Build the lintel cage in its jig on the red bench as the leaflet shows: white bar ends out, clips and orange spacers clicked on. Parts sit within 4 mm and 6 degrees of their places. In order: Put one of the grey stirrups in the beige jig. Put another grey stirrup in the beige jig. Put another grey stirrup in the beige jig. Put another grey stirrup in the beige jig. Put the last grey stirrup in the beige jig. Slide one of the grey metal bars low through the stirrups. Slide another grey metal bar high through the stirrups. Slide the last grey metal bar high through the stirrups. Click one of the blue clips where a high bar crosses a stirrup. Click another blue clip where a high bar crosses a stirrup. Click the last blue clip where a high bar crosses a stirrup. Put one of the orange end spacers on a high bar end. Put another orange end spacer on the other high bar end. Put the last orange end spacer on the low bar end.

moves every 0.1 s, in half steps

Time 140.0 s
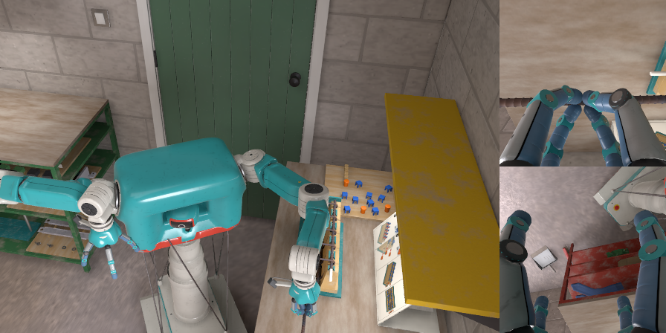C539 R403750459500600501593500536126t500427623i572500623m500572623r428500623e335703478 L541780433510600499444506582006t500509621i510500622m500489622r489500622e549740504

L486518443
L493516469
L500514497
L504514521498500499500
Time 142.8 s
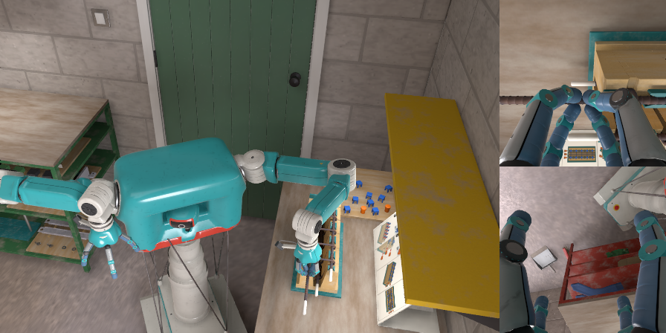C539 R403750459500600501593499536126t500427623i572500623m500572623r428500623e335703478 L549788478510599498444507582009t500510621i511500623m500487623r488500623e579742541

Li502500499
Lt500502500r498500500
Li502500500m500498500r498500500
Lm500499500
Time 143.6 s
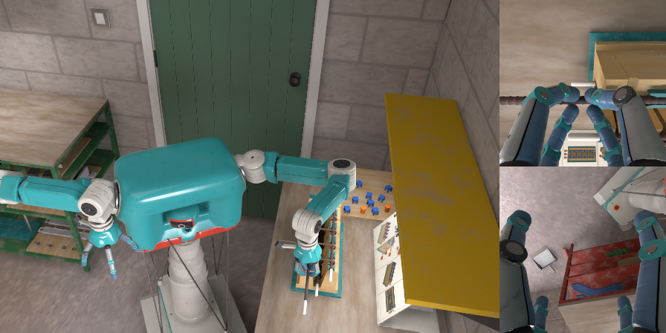C539 R403750459500600501593499536126t500427623i572500623m500572623r428500623e335703478 L549788478510599498444507582014t500512621i514500622m500485622r484500623e579742541

L500494500500500503500
L499484494501500508500r501500500
L498476480503500512500t500499502i498500501m500503501r504500501
L493474464503500512500
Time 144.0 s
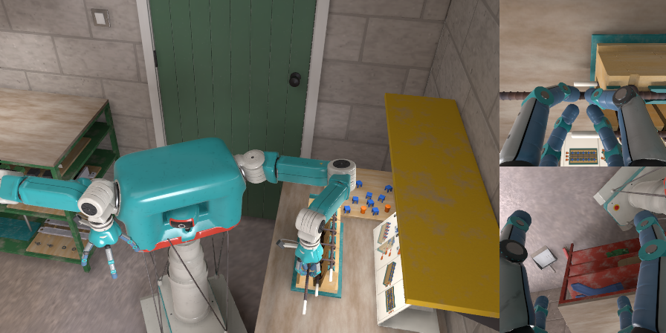C539 R403750459500600501593499536126t500427623i572500623m500572623r428500623e335703478 L548786476505600500443503582014t500512622i514500622m500485623r485500623e579742540

L490480444500500510500t500498501i497500501m500504500r504500500
L486490423t500495500i496500500m500505500r506500500
L483496408t500495500i495500500m500505500r506500500
L482498400500500500500t500495500i495500500m500505500r506500500
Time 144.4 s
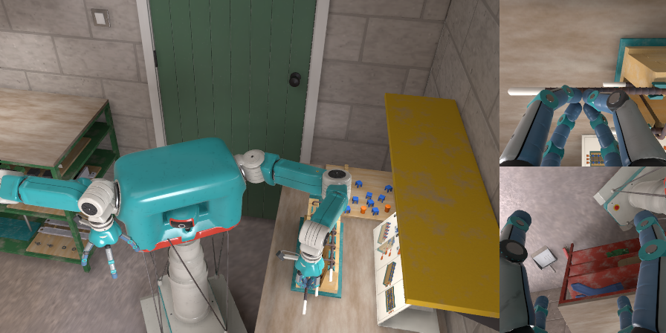C539 R403750459500600501593500536126t500427623i572500623m500572623r428500623e335703478 L545784459500600500443500582005t500508623i510500623m500490623r491500624e571743526

L483500401t500495500i495500500m500506500r506500499
L482498403i494500500m500506500r506500499
L484500417t500496498i494500497m500506497r507500497
L488506437t500493496i491500495m500508495r510500495
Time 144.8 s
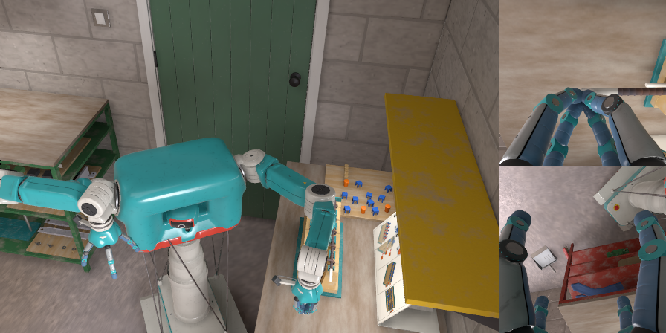C539 R403750459500600501593499536126t500427623i572500623m500572623r428500623e335703478 L541784438499600501443499582001t500507625i508500625m500493625r492500625e555744508

L494514462i491500495m500508495r510500495
L498522483t500493497r510500495
L500522500
L502510517
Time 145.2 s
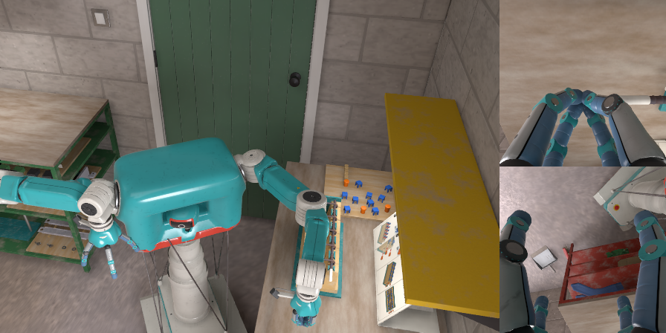C539 R403750459500600501593499536126t500427623i572500623m500572623r428500623e335703478 L541789433500600500443500582000t500506624i507500624m500493624r493500625e550746504

L505500526
L505496532t500494496i492500496r509500495
L507496541
L510498559t500491495i487500493m500513493r514500492
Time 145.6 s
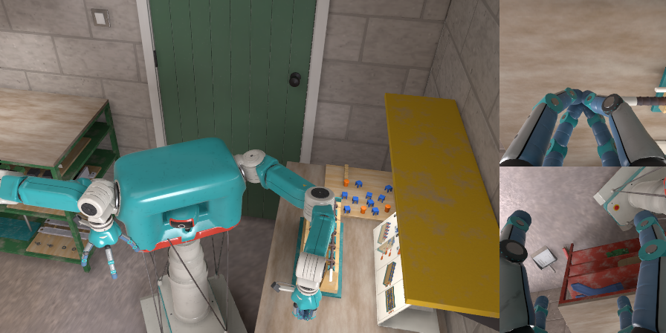C539 R403750459500600501593499536126t500427623i572500623m500572623r428500623e335703478 L542789440500600500443500582000t500506624i507500624m500493624r493500625e558746510

L514498574t500482488i474500482m500525482r527500481
L513496581t500481488i473500481m500526482r528500480
L513496581m500525482
L513498578e543490566
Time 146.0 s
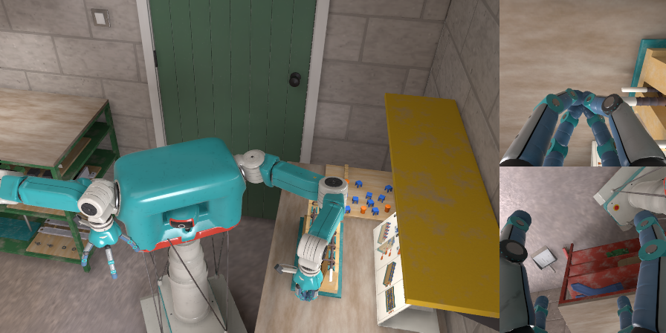C539 R403750459500600501593499536126t500427623i572500623m500572623r428500623e335703478 L545789456500600499443501582000t500505623i506500624m500495623r494500624e571746524

L510498569
L508496552
L506496535
L505498526
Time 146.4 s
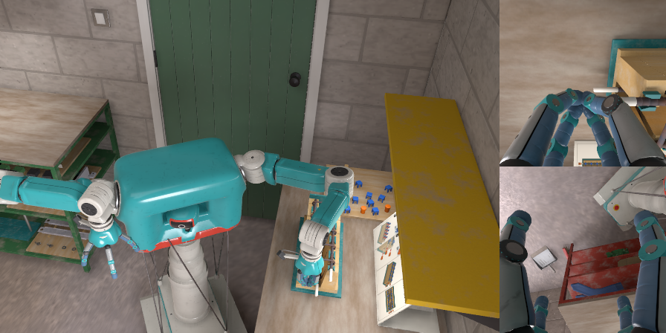C539 R403750459500600501593499536126t500427623i572500623m500572623r428500623e335704478 L547789468500600500443500582000t500505624i506500624m500495623r494500624e576744534

L502498520
hold
L501498506t500480487i472500479m500527480r529500478
Lt500477483i468500473m500531474r533500472
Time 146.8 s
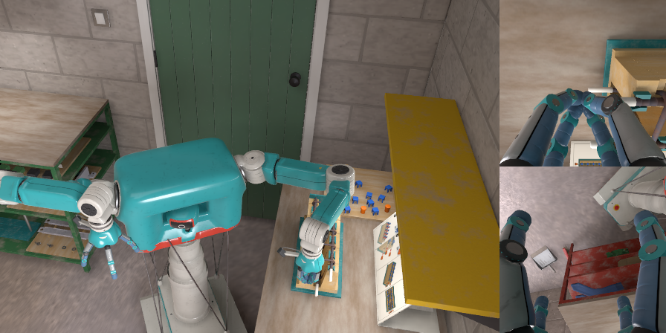C539 R403750458500600501593499536126t500427623i572500623m500572623r428500623e335704478 L547789470500600499443500582000t500505624i506500624m500495623r494500624e577744536

Lt500474480i465500468m500534469r537500467
L500496503t500477482i468500472m500531472r534500470
L500490500t500491491i484500486m500515486r517500485
L497482490t500511498i507500497m500492498r493500497
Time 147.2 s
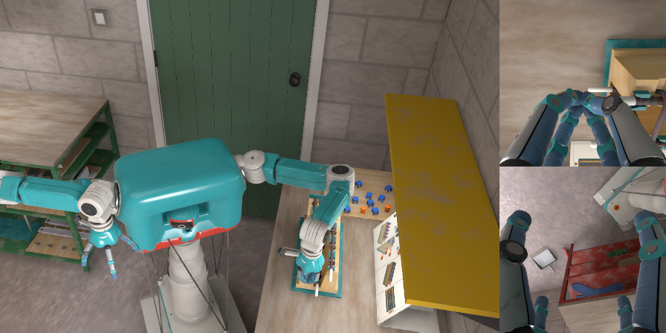C539 R403750459500600501593499536126t500427623i572500623m500572623r428500623e335704478 L548789470500600500443500582000t500505623i506500623m500495623r494500624e577744536

L494476478t500519500i517500500m500482500r482500499
L494474475m500483502
L496480482i513500502
L497486490i506500501
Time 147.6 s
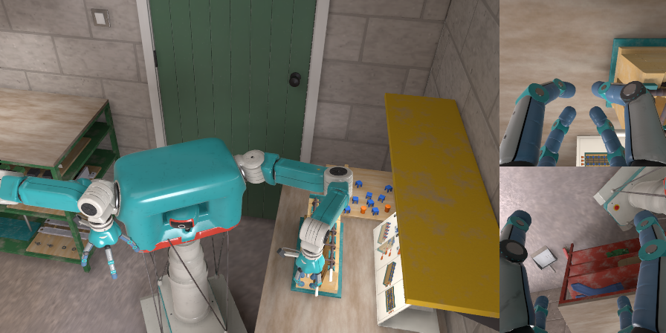C539 R403750459500600501593499536126t500427623i572500623m500572623r428500623e335704478 L547784465500600500443500582031t500523623i521500623m500479623r479500623e575743531

hold
hold
hold
R499494502 L499494502
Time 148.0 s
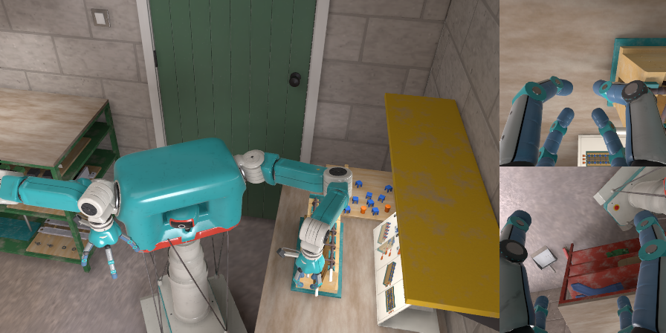C539 R403750459500600501593499536126t500427623i572500623m500572623r428500623e335704478 L547784465500600500443500582034t500524623i523500623m500477623r476500623e574742531

R500482503e498504483 L499480502e498496499
R499464504e496500472 L499462502e497486498
R500452503e498490473 L499450502e497474498
R500448503e500486477 L500448503e496470499
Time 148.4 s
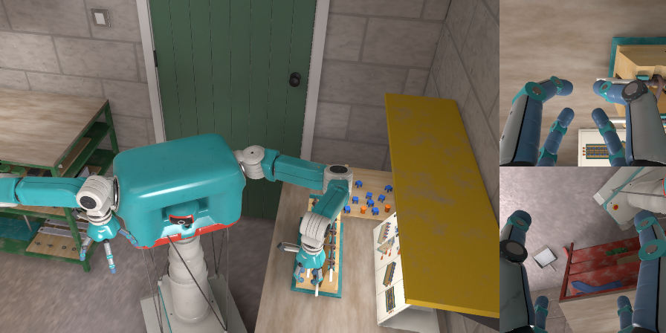C539 R403743459500600501593500536126t500427623i572500623m500572623r428500623e334703473 L546776465500600500443500582034t500524623i523500623m500477623r476500623e574739530

R500452503e502482481 L502454501e496468499
R500458500e501480486 L499458502e496468499
R500462500e501482486 L499462502e496470499
R500462503e501486483 L500462500e496470499
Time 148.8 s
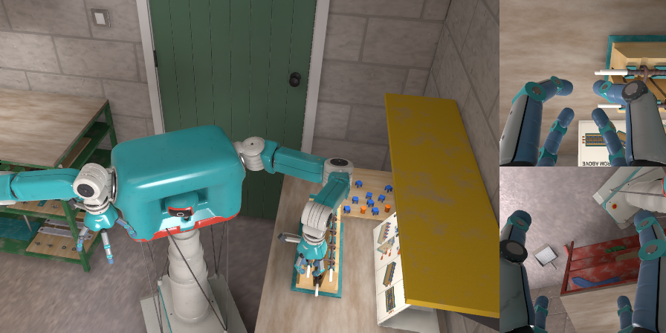C539 R403734459500600501593500536126t500427623i572500623m500572623r428500623e335699470 L547767465500600500443500582034t500524623i523500623m500477623r476500623e573732530

R500470503501500498500e502490481 L500470500e497474500
R500486500e501500483 Le500488500
Re501506488
hold
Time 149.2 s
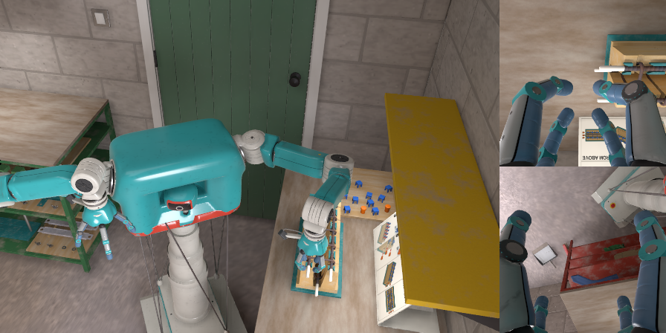C539 R403730459500600501593499536126t500427623i572500623m500572623r428500623e335698466 L547764465500600500443500582034t500524623i523500623m500477623r476500623e572729530

hold
hold
hold
B500500507
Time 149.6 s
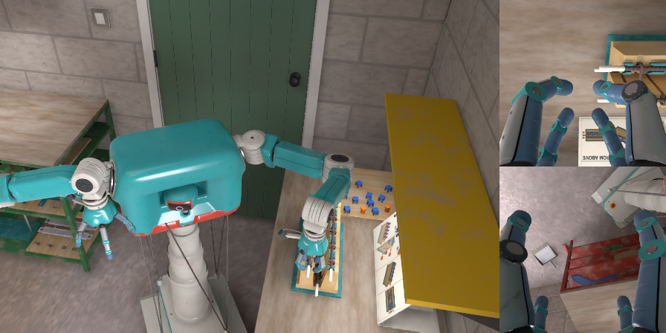C539 R403730459500600501593499536126t500427623i572500623m500572623r428500623e335698466 L547764465500600500443500582034t500524623i523500623m500477623r476500623e572729530

B500500520
B500500536
R502496504 L501496506 B500501549
R503498500 L502498504 B500503559
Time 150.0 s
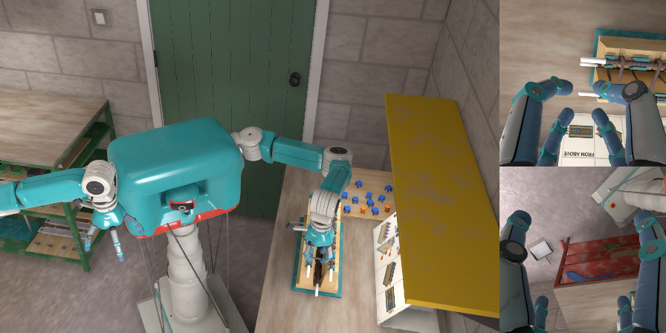C539 R412730456500600501589499545126t500427623i572500623m500572623r428500623e343698457 L554763475500600500436500577034t500524623i523500623m500477623r476500623e574728543

B500504567
L502498501 B500506568
B500509566
B500511562
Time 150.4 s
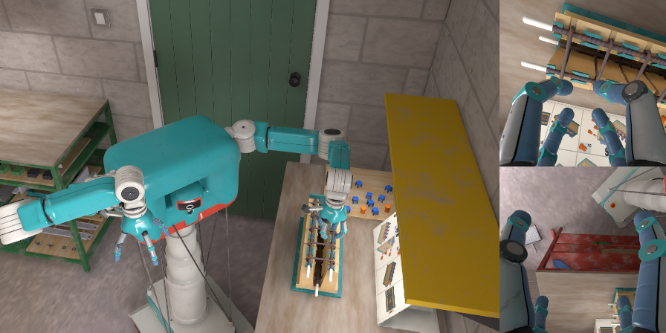C539 R432730451500600501578499562126t500427623i572500623m500572623r428500623e364698438 L567764500500600500421500562034t500524623i523500623m500477623r476500623e572729570

B500513555
B500516542
B500518528
B500519514
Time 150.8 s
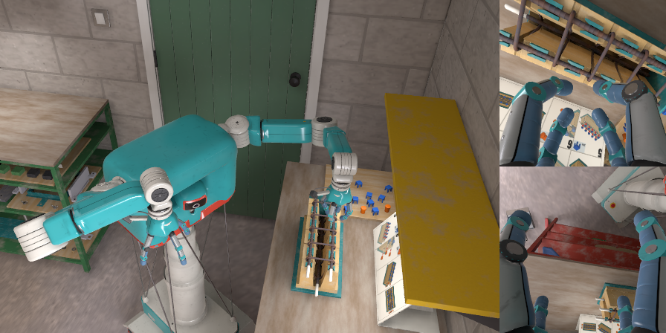C539 R446730450500600501569499573126t500427623i572500623m500572623r428500623e381698428 L573764517500600500413500550034t500524623i523500623m500477623r476500623e568729587

L498496499
R495496504
L497496500
hold
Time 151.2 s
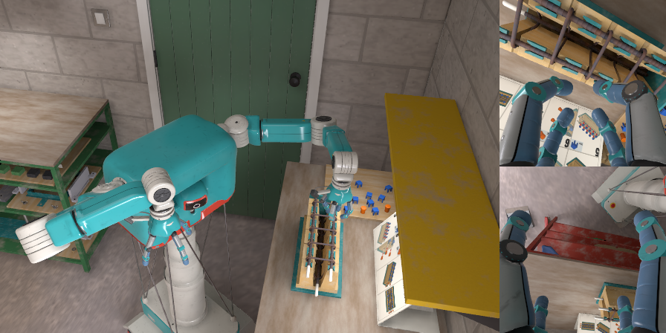C539 R446730450500600501568499573126t500427623i572500623m500572623r428500623e382698427 L573764517500600500413500550034t500524623i523500623m500477623r476500623e568728588

hold
hold
L500498503 B500500500
L506500512500498500500e500490513
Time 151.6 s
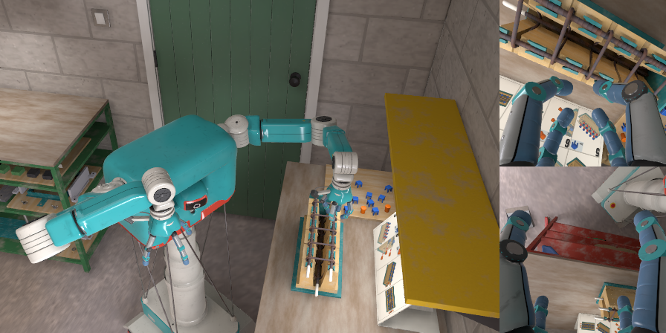C539 R446730450500600501568499573126t500427623i572500623m500572623r428500623e382698427 L573764517500600500413500550034t500524623i523500623m500477623r476500623e568729587

L516506522500494500500e500482526
L526510545499488502500
R498496503 L539518568500484503500
L547524580502480501500
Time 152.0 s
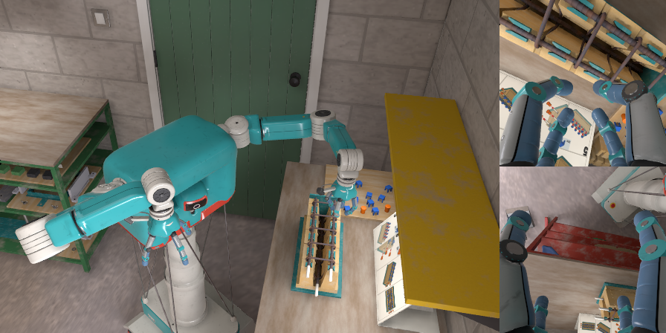C539 R446730450500600501569499573126t500427623i572500623m500572623r428500623e382698427 L579767526499600500409499542034t500524623i523500623m500477623r476500623e569727597

R502498501 L549528586502478501500
L549528591502476501500
L545528593500476500500
L542530596500476500500
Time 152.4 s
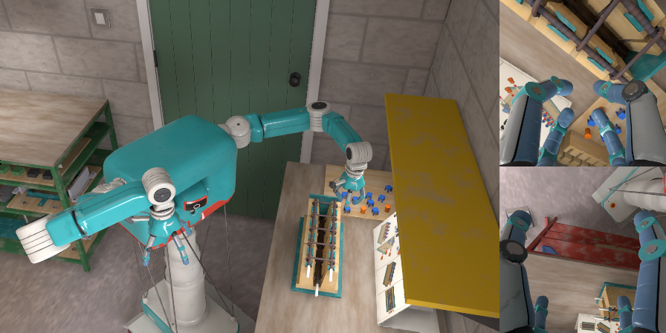C539 R447730450500600501569499573126t500427623i572500623m500572623r428500623e382698427 L590774546498600500403498526034t500524623i523500623m500477623r476500623e567728614

L539530596501476498500
L538530595501476498500
L536530597501476498500
L535530595502476497500
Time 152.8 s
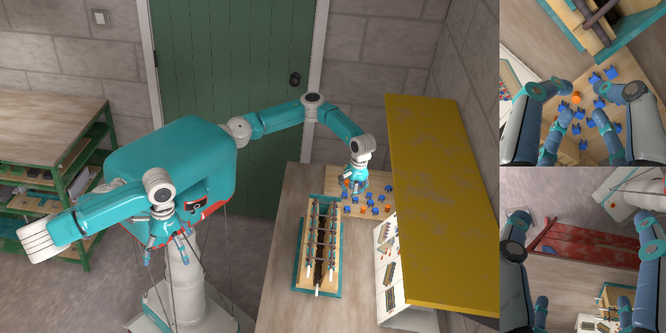C539 R447730450500600501568499573126t500427623i572500623m500572623r428500623e382698427 L599781567499600501400499507034t500524623i523500623m500477623r476500623e561727629

L536530597502476497500
R497498500 L538528595500476497500
L539526593500476497500
L541524595500476500500
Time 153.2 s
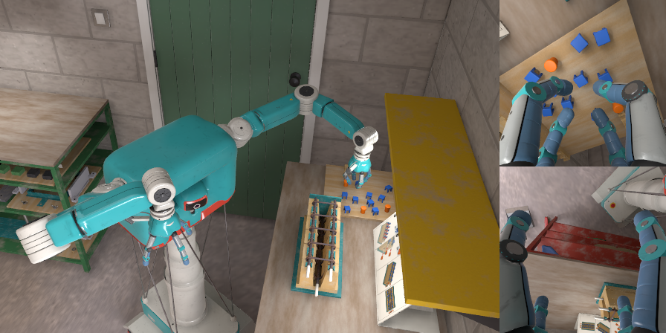C539 R447730450500600501568499573126t500427623i572500623m500572623r428500623e382698427 L608788588500600501401501488034t500524623i523500623m500477623r476500623e556725638

L541522597500476500500
L541518595498478499500
L539516586498478499500
L533526569500482500500
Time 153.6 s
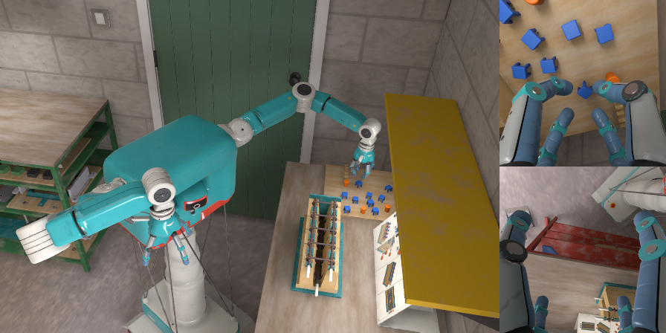C539 R447730450500600501568499573126t500427623i572500623m500572623r428500623e382698427 L617793609500600500404500471034t500524623i523500623m500477623r476500623e554726641

L522536547500490500500
L510534526500494500500
L503526510
L499514502
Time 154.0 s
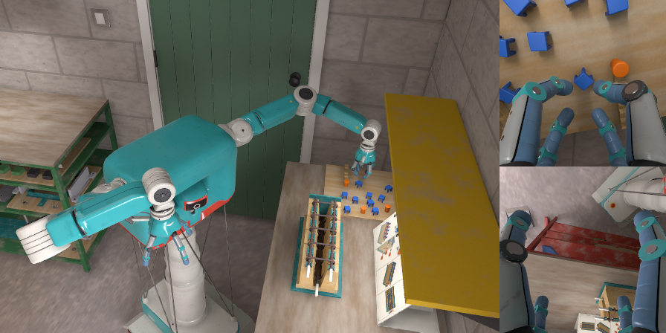C539 R447730450500600501568499573126t500427623i572500623m500572623r428500623e382698427 L620801615499600500406499465034t500524623i523500623m500477623r476500623e555729641

L500504500
hold
hold
L497508500
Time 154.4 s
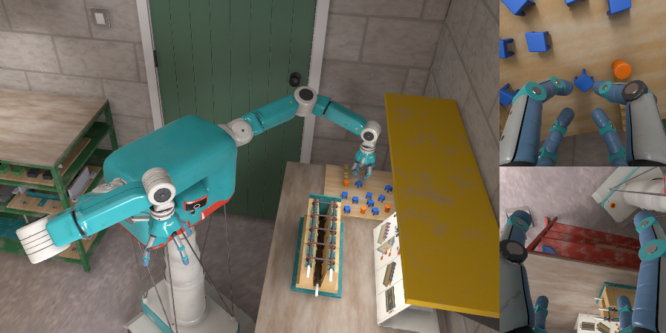C539 R447730450500600501568499573126t500427623i572500623m500572623r428500623e382698427 L620802615500600500406500465034t500524623i523500623m500477623r476500623e555730641

L499520502
L498534503
L498540503
L499536502500498500500
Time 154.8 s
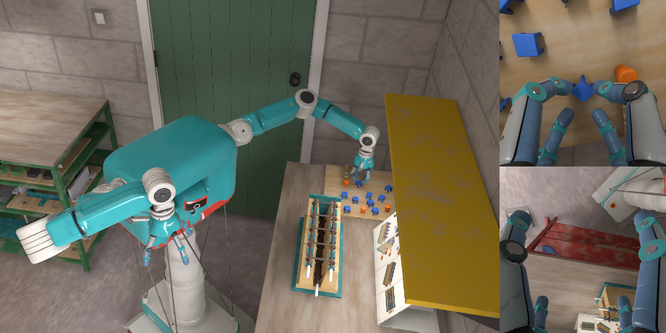C539 R447730450500600501568499573126t500427623i572500623m500572623r428500623e382698427 L620809616500600500406500466034t500524623i523500623m500477623r476500623e556733640

L499526502
L499512502
hold
hold
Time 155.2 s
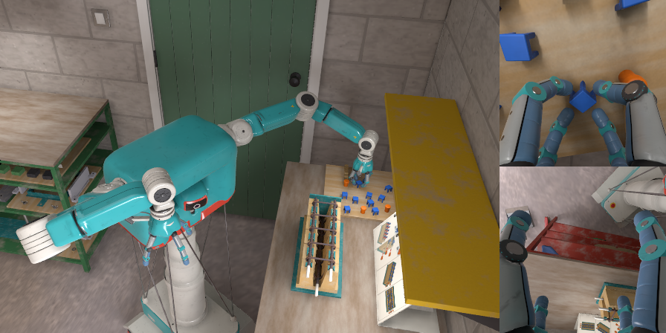C539 R447730450500600501568499573126t500427623i572500623m500572623r428500623e382698427 L620813616500600500406500465034t500524623i523500623m500477623r476500623e556735640

hold
Lt500495500i495500500m500505500r504500500
hold
Lt500495500i494500500m500505500r504500500
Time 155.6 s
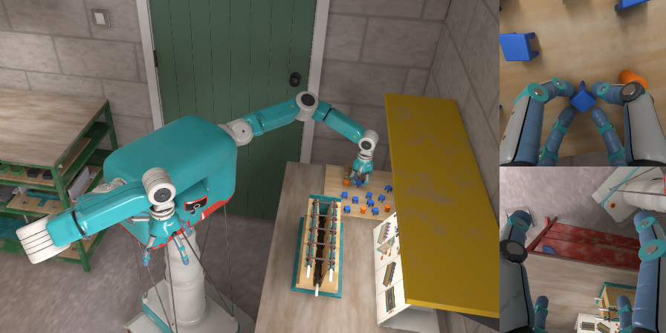C539 R447730450500600501568499573126t500427623i572500623m500572623r428500623e382698427 L620813616500600500406500465028t500520623i521500623m500480623r478500623e556735640

Lt500495500i494500500m500505500r505500500
Lt500495500i494500500m500505500
Lt500495500i494500500m500505500r505500500
Lt500500499i499500500m500501500r505500500
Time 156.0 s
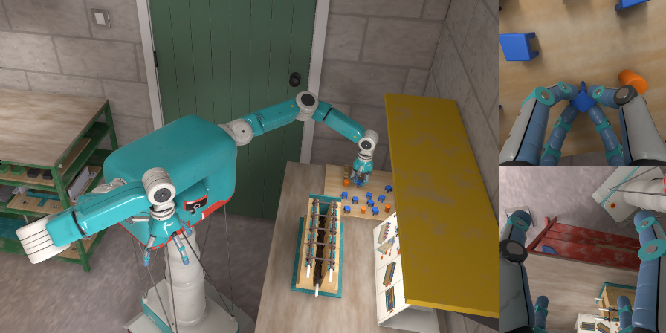C539 R447730450500600501568499573126t500427623i572500623m500572623r428500623e382698427 L620813616500600500406500465019t500516624i516500624m500483624r482500623e556734640

Lt500497498i494500497m500506497r504500498
Lt500491496i487500493m500513493r511500494
Lt500487494i481500489m500519490r516500491
Lt500490495i485500492m500515492r513500493
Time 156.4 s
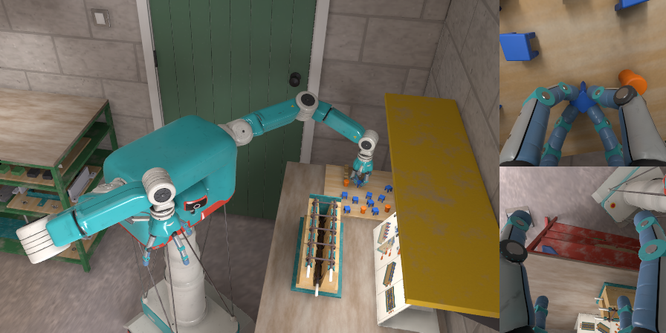C539 R447730450500600501568499573126t500427623i572500623m500572623r428500623e382698427 L620813616500600500406500465017t500515623i514500623m500485623r484500623e556734640

L499494502
L499486502m500514493
L500478500
L496462495498502499500
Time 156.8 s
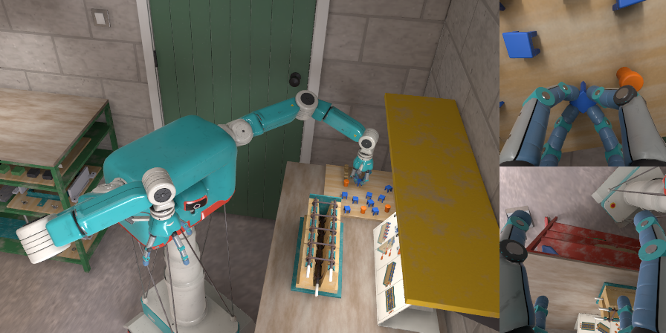C539 R447730450500600501568499573126t500427623i572500623m500572623r428500623e382698427 L620810616500600500406500465017t500515623i514500623m500485623r484500623e556733640

L489440489498504499500
L476422476497508500500
L462416461496514502500
L456418449496518502500
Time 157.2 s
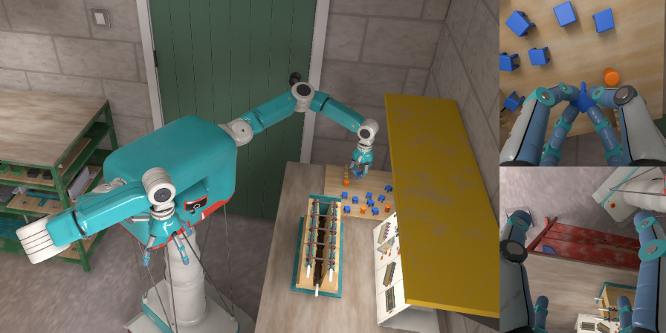C539 R447730450500600501568499573126t500427623i572500623m500572623r428500623e382698427 L615795610500600498404499471017t500515623i514500623m500485623r484500623e552725643

L453420440496518502500
L452428435496518499500
L452436428497520498500
L451442419498520496500
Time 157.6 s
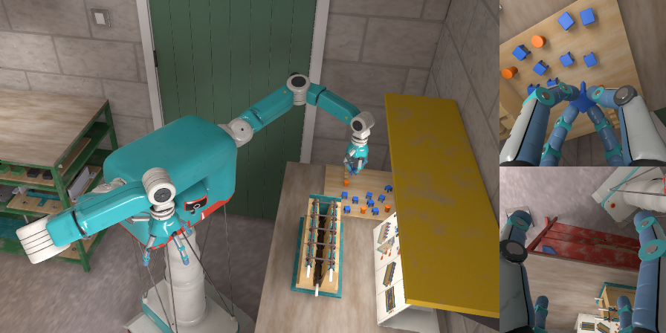C539 R447730450500600501568499573126t500427623i572500623m500572623r428500623e382698427 L604779596500600496401500485017t500515623i514500623m500485623r484500622e549719645

L451450414501518493500
L450456411501518493500e520504478
L453460410501518493500e526508470
L453468410502518494500e532512459
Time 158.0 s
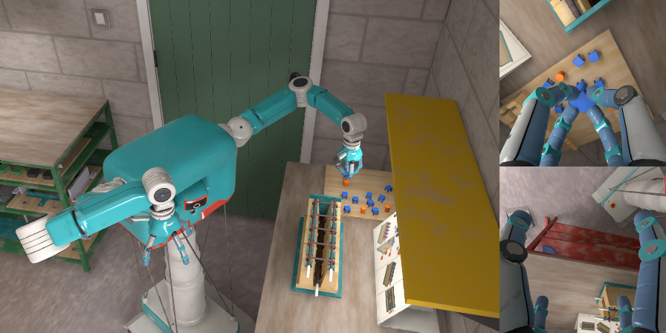C539 R447730450500600501568499573126t500427623i572500623m500572623r428500623e382698427 L594769576506600496400506500017t500515623i514500623m500485623r484500622e553719640

L452482415502518497500
L458502424503518502500
R499496502 L465528437504518508500
L474540455505514509500
